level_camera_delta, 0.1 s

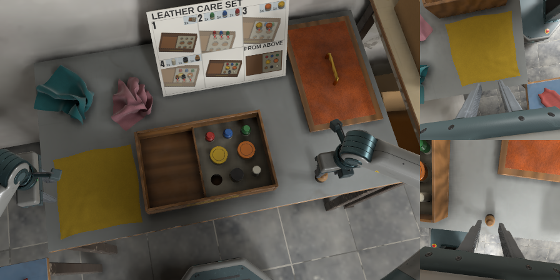R 359 1181 269, 0 100 0, 99 0 17, 45. L -437 1135 205, 0 100 0, 16 0 -99, 45. Base. Camera 1264, 1 95 30, 100 -1 0

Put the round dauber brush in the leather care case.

R501516500 L500500500
